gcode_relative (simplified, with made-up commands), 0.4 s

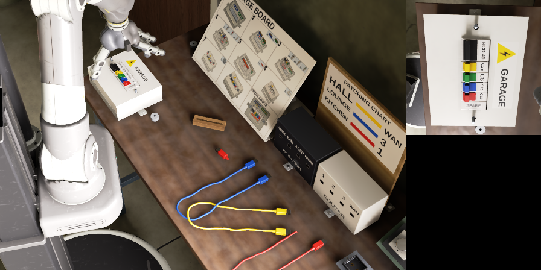R 227 451 133, -3 10 -99, 94 33 1, 152, tips 0 -92 176, 30 124 157, 0 89 178, -30 124 158. Camera 188 -936 1521, 13 60 -79, 98 -20 0

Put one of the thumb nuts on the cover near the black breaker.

G91 G1 X32.9 Y-19.2 Z0.7 A-0.5 B0.0 C-18.1 S122.3
M100 (thumb) 0.0 13.3 0.7
M100 (middle) 0.0 -18.1 0.4
